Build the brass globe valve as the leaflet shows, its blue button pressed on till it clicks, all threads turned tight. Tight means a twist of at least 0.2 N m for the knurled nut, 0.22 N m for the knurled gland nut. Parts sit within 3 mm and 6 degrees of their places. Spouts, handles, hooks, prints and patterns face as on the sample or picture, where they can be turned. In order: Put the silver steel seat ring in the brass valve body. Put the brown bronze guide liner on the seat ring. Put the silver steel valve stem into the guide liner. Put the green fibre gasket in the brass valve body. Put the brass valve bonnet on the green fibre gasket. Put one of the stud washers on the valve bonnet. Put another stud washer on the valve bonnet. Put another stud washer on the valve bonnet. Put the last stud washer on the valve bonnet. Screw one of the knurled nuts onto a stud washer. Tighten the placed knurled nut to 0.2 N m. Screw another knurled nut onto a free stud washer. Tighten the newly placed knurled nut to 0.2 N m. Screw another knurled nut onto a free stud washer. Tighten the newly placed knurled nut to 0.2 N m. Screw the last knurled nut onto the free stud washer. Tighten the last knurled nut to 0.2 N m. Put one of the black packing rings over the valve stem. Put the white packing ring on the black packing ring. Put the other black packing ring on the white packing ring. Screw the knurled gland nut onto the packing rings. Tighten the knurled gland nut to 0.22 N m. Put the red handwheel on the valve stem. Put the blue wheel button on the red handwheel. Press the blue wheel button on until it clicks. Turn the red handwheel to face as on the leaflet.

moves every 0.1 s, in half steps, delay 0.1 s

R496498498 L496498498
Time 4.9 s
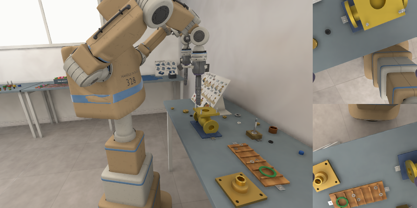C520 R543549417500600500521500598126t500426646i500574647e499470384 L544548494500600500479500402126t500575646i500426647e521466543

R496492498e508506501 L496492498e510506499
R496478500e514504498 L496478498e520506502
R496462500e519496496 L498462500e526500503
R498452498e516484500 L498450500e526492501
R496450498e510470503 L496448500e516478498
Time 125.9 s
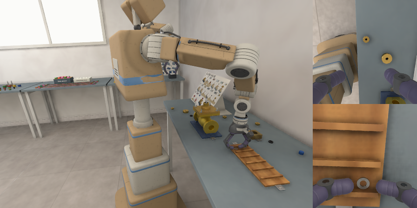C520 R594622421500600500401499489025t500479630i500521631e571513390 L528545567500600500599500513050t500533646i500467647e487460599

hold
hold
Rt500506500i500495500
hold
Ri500495500
Rt500503500i500495500
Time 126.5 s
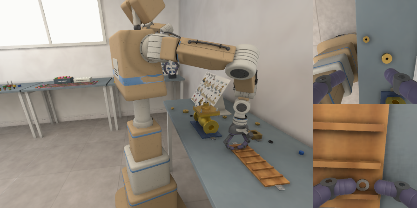C520 R594623420500600500401500489020t500482630i500518631e571513390 L528545567500600500599500513050t500533646i500467647e487460599

Ri500495500
Rt500503500i500495500
Rt500503500i500495500
Rt500500499i500498498
Rt500502497i500495496
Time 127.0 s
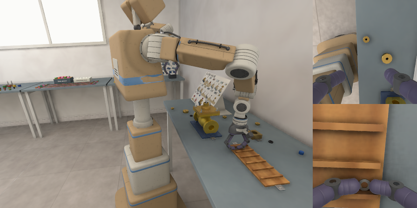C520 R594623420500600500401500489010t500486631i500513632e571513390 L528545567500600500599500513050t500533646i500467647e487460599

Rt500504496i500492494
Ri500492496
Rt500506497
hold
hold
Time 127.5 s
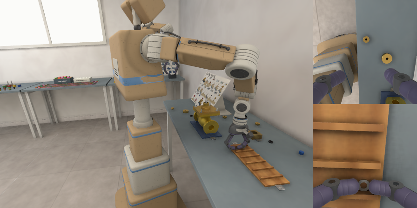C520 R594623420500600500401500489010t500485630i500512630e571513390 L528545567500600500599500513050t500533646i500467647e487460599

R498496498
R498496496
R499492494
R498488496
R498474502
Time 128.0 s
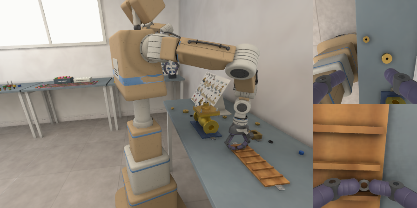C520 R594622420500600500401500489010t500486630i500512631e571513389 L528545567500600500599500513050t500533646i500467647e487460599

R497458512
R492440535
R487430559
R486424573e516460536
R485420581500502502500e519456548
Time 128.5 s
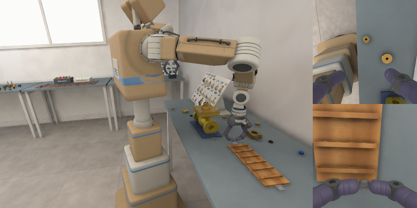C520 R593611426500600500401500489010t500486630i500512631e572507389 L528545567500600500599500513050t500533646i500467647e487460599

R485420579
R485420579500502500500
R483418581
R483422579e509450565
R485420579500502502500e504440573
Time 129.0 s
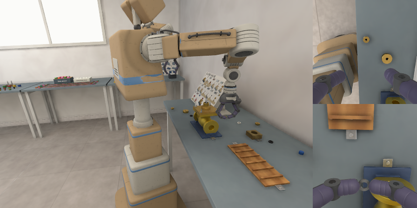C520 R590590447501600500400501491010t500486630i500512631e575496402 L528545567500600500599500513050t500533646i500467647e487460599

R485420579e498438574
R483422577e490436573
R483420579500502500500e486444575
R483424579e477444576
R485428581e473450579
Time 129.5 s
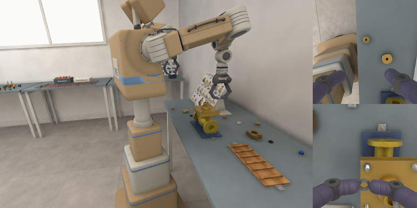C520 R586570468500600500400500492010t500486630i500512631e574479420 L528545567500600500599500513050t500533646i500467647e487460599

R485452577e475474576
R486480573e480496572
R488524557500502500500
R492562537
R494584519502502500500
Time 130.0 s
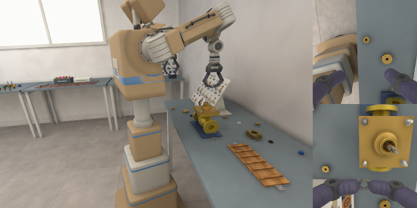C520 R583561488500600499400500493010t500486630i500512631e568474439 L528545567500600500599500513050t500533646i500467647e487460599

R497588506
R498570500
R498544498
R496520496
hold
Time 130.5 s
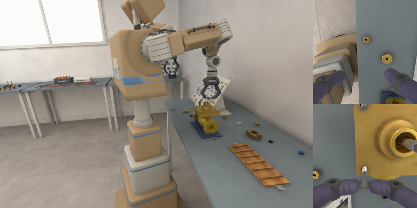C520 R582581492499600500400499494010t500486630i500512631e570487444 L528545567500600500599500513050t500533646i500467647e487460599

hold
hold
hold
R498496496
R499498494
R499498494t500505498i500491495
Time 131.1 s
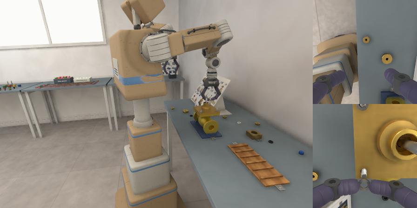C520 R582582491500600500400500494010t500486630i500512631e570487444 L528545567500600500599500513050t500533646i500467647e487460599

hold
hold
R498506496
R499516494
R499518494
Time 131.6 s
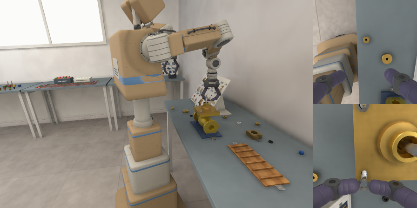C520 R582582491500600500400500494010t500485631i500512631e571488443 L528545567500600500599500513050t500533646i500467647e487460599

R498516496
R498516498
R498518496
R498518496
R498514496
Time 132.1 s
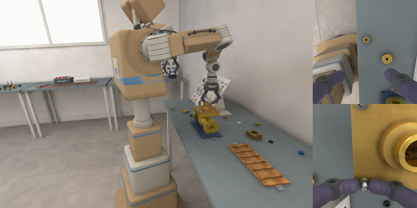C520 R582588490500600500400500494010t500485631i500512631e571491444 L528545567500600500599500513050t500533646i500467647e487460599

hold
R498500498
hold
hold
Rt500504498i500494497
Rt500501499i500498499
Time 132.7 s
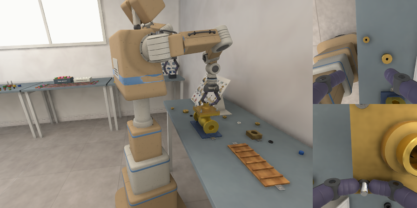C520 R582590491500600500400500494010t500485631i500512631e571493444 L528545567500600500599500513050t500533646i500467647e487460599

Rt500499500i500501500
Rt500496500i500503500
Rt500496500i500504500
Rt500498500i500504500
Ri500503500
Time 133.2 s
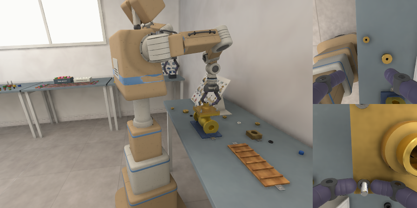C520 R582590491500600500400500494016t500482631i500515631e571493444 L528545567500600500599500513050t500533646i500467647e487460599

hold
hold
hold
R498478496 L498486498t500495500i500505500
R499456494 L498478496e495484491
R495430487 L498498496500498500500t500495500i500505500e503492494
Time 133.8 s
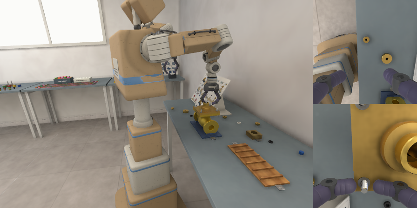C520 R583587491500600500400500494018t500482631i500517631e571492444 L528544567500600500599500514045t500531646i500469647e487459599

R491412475 L498528496500496500500t500494498i500509498
R489404458 L498564498500494500500t500499500i500501500
R484410442500498500500 L500586498500494500500
R480420425500494500500e496438427 L500598498500492500500
R478428413498494502500e491440418 L500604498500492500500i500499500
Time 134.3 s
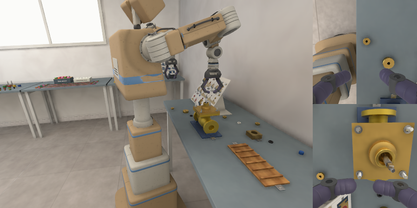C520 R580565481501600501400501493018t500482631i500517631e572478432 L529559567499600500598501518037t500527646i500473646e491464600

R474438409498494502500e487452414 L498604498500492498500
R474442409500494502500e480452413 L498606498500490498500
R474444409e469450414 L498608500500490498500
R477448417498496502500 L500606500502492498500e526592503
R481462437498496502500 L500602500502492498500e518596504
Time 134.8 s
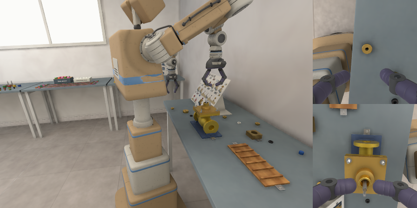C520 R574550458501600501401501488018t500482631i500517631e567463408 L529587567499600500597501526038t500528646i500473646e501483601

R487474458 L498594500500492498500
R492486479 L498570502500494498500
L498546500
L500518500500498498500
hold
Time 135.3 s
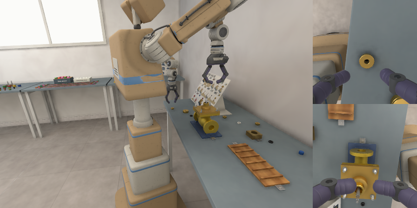C520 R572545450500600500401500487018t500482631i500517631e563460398 L529606567499600500595501531038t500528646i500473646e504501600

hold
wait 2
R498498500
R498498502 L500496496
hold
hold
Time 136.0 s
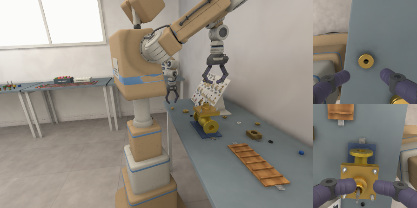C520 R572545451500600500401500487018t500482631i500517631e563460399 L529607567500600500595500531038t500528646i500473646e504502600

hold
L498516500
L498534500e500536496
L498548500e496550498
L500552502
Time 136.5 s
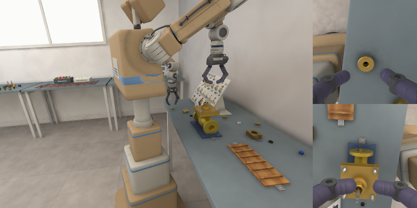C520 R572545450500600500401500487018t500482631i500517631e563460399 L530612567499600500595501531038t500528646i500473646e505505599

L498540502
L498522500
L498510498
hold
hold
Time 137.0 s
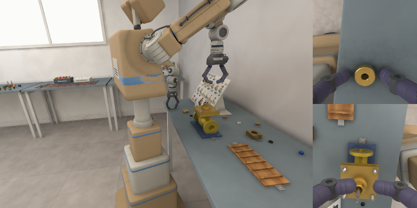C520 R572545451500600500401500487018t500482631i500517631e563460399 L530620567499600500595500531038t500528646i500473646e504513598

Lt500494500i500505500
Lt500488500i500511500
Lt500488500i500511500
Lt500495500i500506500
Lt500495498i500507498
Lt500485493i500522490
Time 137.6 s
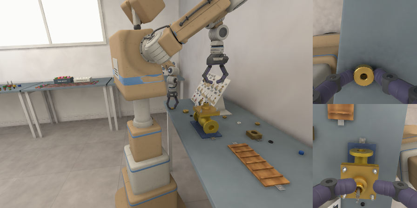C520 R572545451500600500401500487018t500482631i500517631e563460399 L530620567500600500595500531022t500519647i500479647e504513598

Lt500476488i500534482
Lt500474487i500537479
Lt500474487i500538479
hold
hold
L498480500
